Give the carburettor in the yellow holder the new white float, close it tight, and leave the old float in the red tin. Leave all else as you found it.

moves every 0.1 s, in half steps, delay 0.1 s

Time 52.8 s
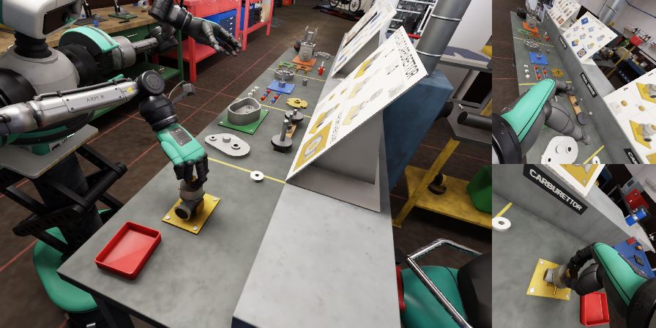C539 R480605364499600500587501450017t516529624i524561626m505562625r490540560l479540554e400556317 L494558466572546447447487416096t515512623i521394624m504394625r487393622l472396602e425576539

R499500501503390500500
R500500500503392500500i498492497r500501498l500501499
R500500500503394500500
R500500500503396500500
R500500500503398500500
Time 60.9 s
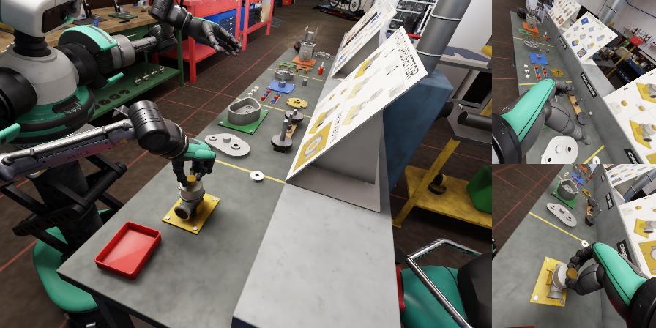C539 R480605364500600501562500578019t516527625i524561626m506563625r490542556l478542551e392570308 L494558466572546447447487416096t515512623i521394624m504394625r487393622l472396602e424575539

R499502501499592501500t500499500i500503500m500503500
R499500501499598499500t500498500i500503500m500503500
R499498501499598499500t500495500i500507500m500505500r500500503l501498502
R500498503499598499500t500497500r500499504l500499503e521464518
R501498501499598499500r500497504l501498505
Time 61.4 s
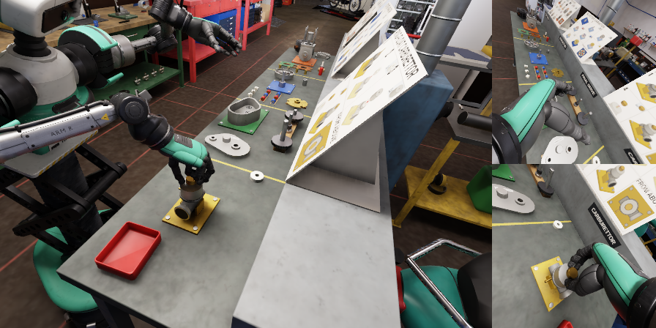C539 R480605364500600501600500507028t515524625i524567626m506568625r490542558l478541552e390564309 L494558466572546447447487416096t515512623i521394624m504394625r487393622l472396602e424575539

R500498500497598500500r500498505l500499504
R500500500499600501500r500500504e561470553
R501500499499600501500r500500504l500500502
R500500500499600501500
R500498500497598503500r500500502l500500502e559474571
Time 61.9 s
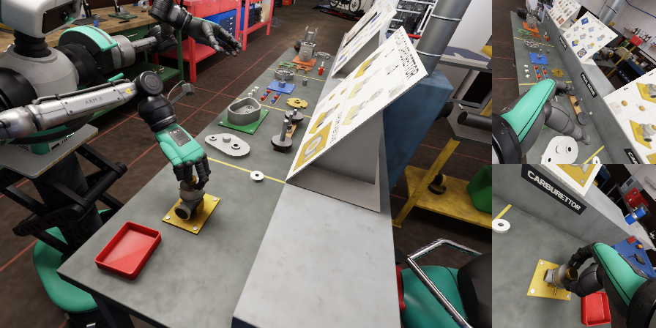C539 R480605364501600501575500434031t515523625i524570626m506569625r490541564l478540557e401558318 L494558466572546447447487416096t515512623i521394624m504394625r487393622l472396602e424575539

R499498501497578503500e544468564 Le501502499
R497496500496540501500
R497502500499512501500l501500501
hold
hold
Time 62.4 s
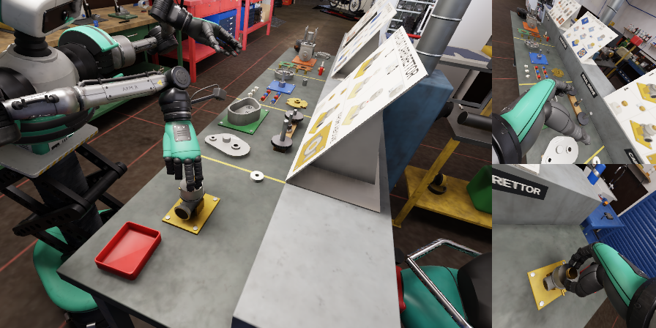C539 R480605364500600500531500405031t515523625i524570626m506569625r490540566l479540559e410553329 L494558466572546447447487416096t515512623i521394624m504394625r487393622l472396602e424576539

Rt500506500i499493500m500495500
hold
Rt500506500i500493500m500495500
Ri500493500m500495500
Rt500500499i500493499m500495500
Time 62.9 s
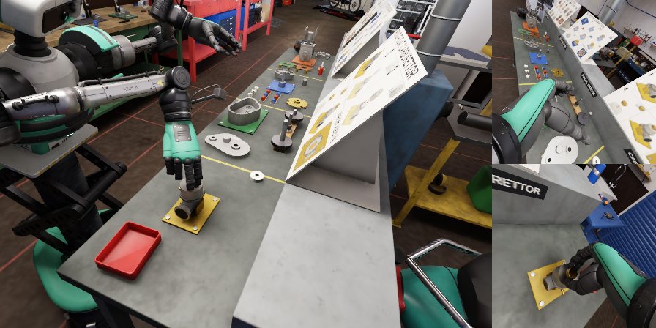C539 R480605364500600500531500405021t515528625i524563626m506565625r490541566l479540559e410553329 L494558466572546447447487416096t515512623i521394624m504394625r487393622l472396602e424576539

Rt500503499i500498499m500499500
Rt500510497i499497498m500498498r500500499l500500499
Rt501516496i499495498m500496498r500500497l500500497
Rt501518495i499493498m500494497
Rt501516496r500500497
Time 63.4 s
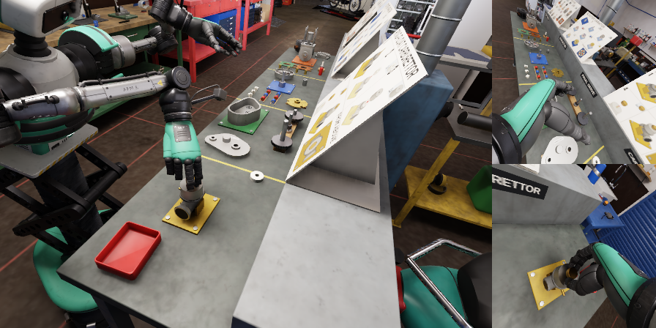C539 R480605364500600500531500405018t515529624i524562625m506563625r490541565l479540558e410553329 L494558466572546447447487416096t515512623i521394624m504394625r487393622l472396602e424576539

R500498500500486500500i498492498r500500497l501501498
R500498500500464500500l501501498
R499498499500434500500r500500497l500501498e459502453
R499500499501408501500
R497500500503392500500t502515496r500500497l500500498e430520429
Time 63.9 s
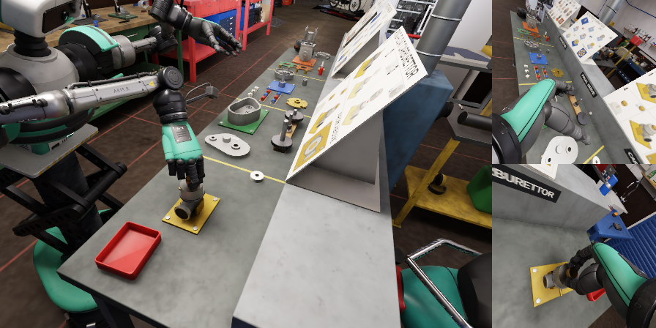C539 R480605364500600500561500421018t515530624i524562626m507563625r491540560l479541554e403554321 L494558466572546447447487416096t515512623i521394624m504394625r487393622l472396602e424575539

R499500501503386500500
R499500501503386500500e435536443
R499500501503388500500t501515496m499494498r499501498l500501498
R499500501501392499500
R500500500501394499500
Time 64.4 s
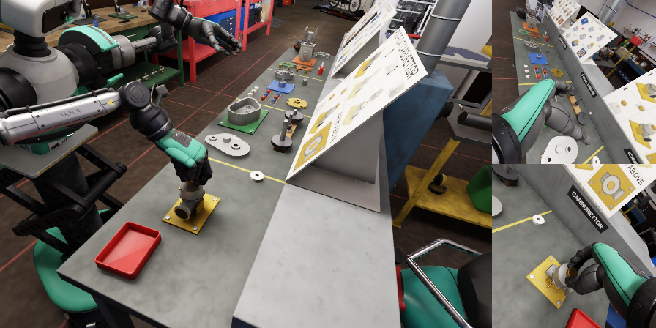C539 R480605364499600500600501508017t516530625i524562626m506563625r490541557l479541552e389563308 L494558466572546447447487416096t515512623i521394624m504394625r487393622l472396602e424576539

R500500500503396500500t500514496i499491497r500502499
R503500500503398500500
R501500501503404500500
R501496501503436500500
R501494501
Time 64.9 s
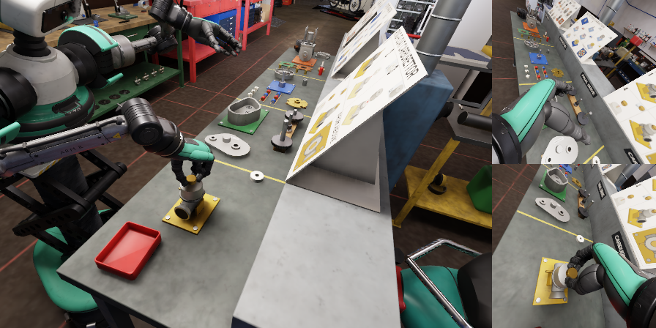C539 R480605364500600500557500582017t516529625i524561626m506562625r490543556l478542551e394570309 L494558466572546447447487416096t515512623i521394624m504394625r487393622l472396602e424576539

hold
R500496500500500500500
hold
hold
hold
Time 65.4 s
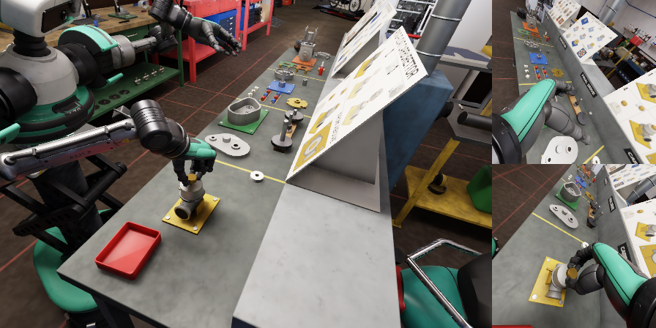C539 R480604364500600500553500585017t515529625i524561626m506562625r490543556l478542551e394571310 L494558466572546447447487416096t515512623i521394624m504394625r487393622l472396602e424576539

Li499500500m500507500r500502500
Li497500500m500533494r500520501l501508504
Li495500500m501556473r501552487l503537506
Li495500500m502552457r502563457l507561486
Lm502529460r502543447l507555457
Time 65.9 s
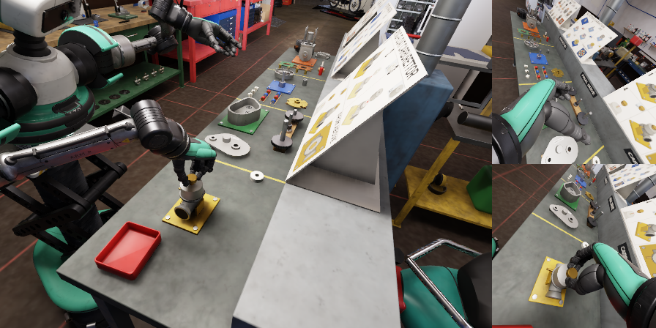C539 R480604364500600500553500585017t515529625i524561626m506562625r490543556l478542551e394571310 L494558466572546447447487416080t515512623i517395624m505439610r488431617l473419609e424576539

Lm501509477r502515459l505528453
Lm501503491r501502486
Lm500501494r500500498
Lm500500496r500500498l500499497
Lr500499497
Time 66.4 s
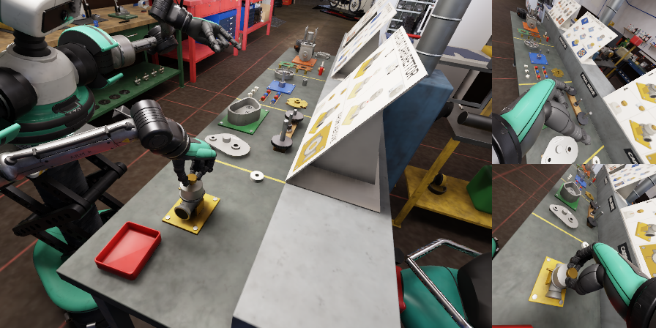C539 R480604364500600500553500585017t515529625i524561626m506562625r490543556l478542551e394571310 L494558466572546447447487416071t515512623i515395624m506457576r490460570l479461561e424576539

Li500502501r500500497
R500488500 L497504486503504500500t500494502i500512502
R500472500501502499500 L494512466503512500500t500489502i500517502
R500454497507506493500 L490520439506520500500t500489501
R500444489514510486500 L488526419508528500500t500489500i500503500
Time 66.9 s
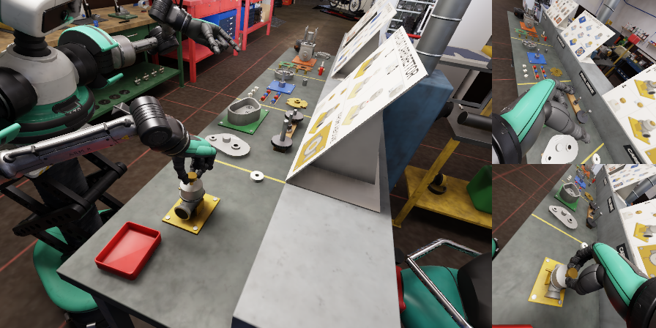C539 R480602364500600501553499585017t515529625i524561626m506563625r490543556l478542551e394570310 L494559463570547445444488418061t515507624i515406626m506457574r490460566l479461560e425576538

R503450469518512482500 L485530402511532500500t500491499i500502499
R509470443521514482500 L485532397511534500500t500486501i501516499m500500498r500500499l500500499
R512490424523516480500t500512496i499497499 L485534397511536500500t500499500i500501500m500499500r500500499l500501500
R514502412524518479500t500510497i499500500 L486532398510536501500t500491500i500508500m500500499e540508455
R516506411523516477500 L486532398510534501500t499503499i499493500m500500501r500500501e540506452
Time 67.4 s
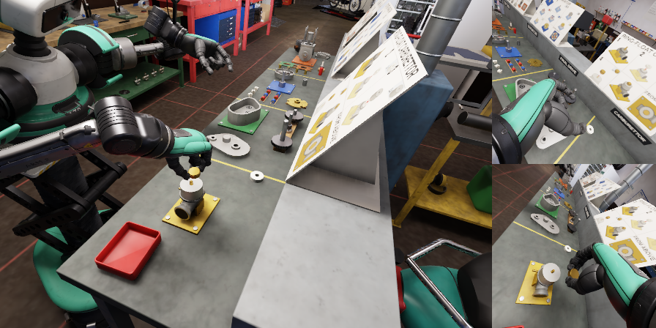C539 R483592352518597518561475575015t515531624i523558625m506564626r490543556l478542551e382574303 L490568435550553432421495439040t515492625i516417626m506456574r490460566l478461559e438580527

R516508411521516479500t500509498 L486532398511534500500l501500500e540506446
R514510412521516479500 L486534398511534500500t500505500e538510445
R514516412523516480500 L486538401511534500500e534514444
R514522418523516480500 L486542401511536500500e530516445
R513528428520516480500 L488546402511536500500e526516446
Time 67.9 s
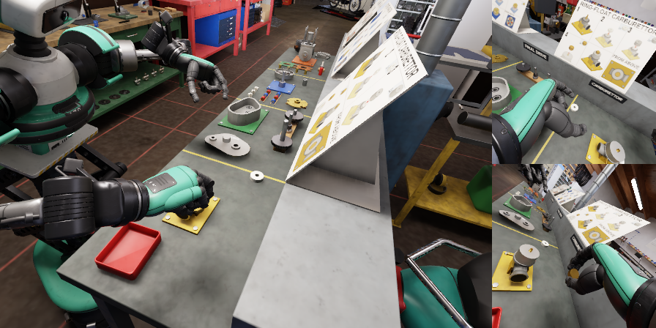C539 R488595329539586533564449558016t515530624i523559625m506564626r490543556l478542551e373581300 L485578408527561426406499465044t515494625i515413625m506456574r490460566l479461560e448582512

R509530443517514483500 L489554407510534501500e523518446
R507526462513510487500 L489558409510534501500e519520448
R503520480507504493500 L488560414510534501500e516522448
R501508493503502497500 L489558418508532500500e513520448
L492552432508526500500e510518456
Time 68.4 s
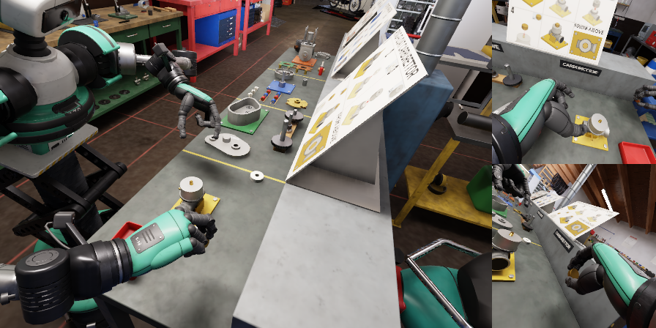C539 R490601318552577538562436546016t515530624i523559625m506564626r490543556l478542551e370586300 L482593384503569428400500496044t515494625i515413625m506456574r490460566l479461560e453587498

L495538449506520500500e507512465
L497522472503512500500
R499498501t499509498 L499508490
hold
hold
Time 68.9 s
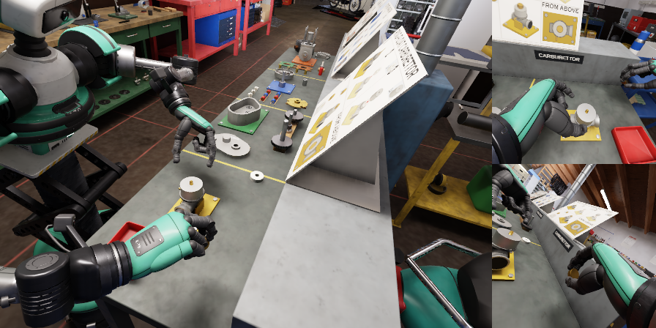C539 R490601318552577538562436545016t515530625i523559625m506564626r490543556l478542551e370586300 L480600375494572430400500508044t515494625i515413625m506456574r490460566l479461560e454589493

L501500501
hold
L501502499
L500514489
L501528476
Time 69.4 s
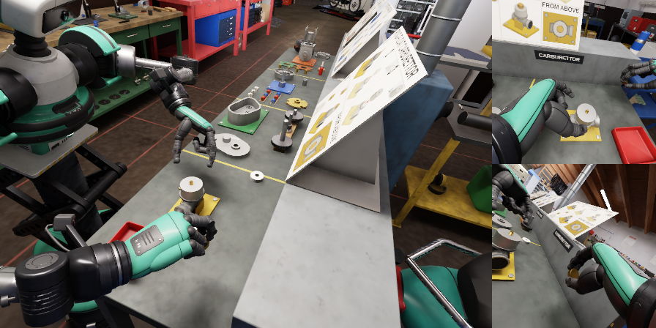C539 R490601318552577538562436545016t515530625i523559625m506564626r490543556l478542551e370586300 L481601374494572430400500508044t515494625i515413625m506456574r490460566l479461560e454589492

L502540465
L500544460
L497538469
L497528480
L499512490
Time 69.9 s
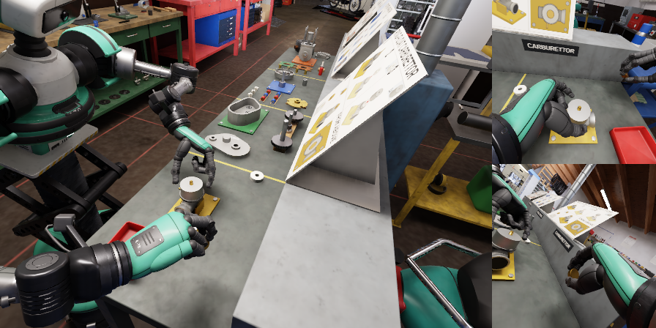C539 R490601318552577538562436545016t515530625i523559625m506564626r490543556l478542551e370586300 L481611366494572431400500508044t515494625i515413625m506456574r490460566l479461560e454594485

hold
Rt499510497i501500500m500492496
hold
hold
hold
